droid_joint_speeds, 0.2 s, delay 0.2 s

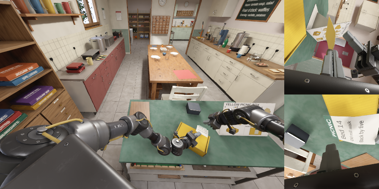R joints 84 15 -112 55 -39 11 56, 719 -126 229, 29 36 -89, -95 20 -23, 0. L joints 54 -1 -124 63 49 -37 -14, 621 -104 198, 85 -51 -13, 14 -1 99, 0. Torso joints 913. Base. Head 32 40. Camera 123 47 839, 65 41 -64, 53 -85 0

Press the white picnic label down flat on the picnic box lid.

[0.01, 0.02, 0.01, 0.05, -0.01, -0.03, 0.01, 1.00, 0.00, 0.00, 0.00, 0.02, 0.02, -0.01, -0.02, 1.00, 0.000, -0.004, 0.000, 0.01, 0.00, 0.00]
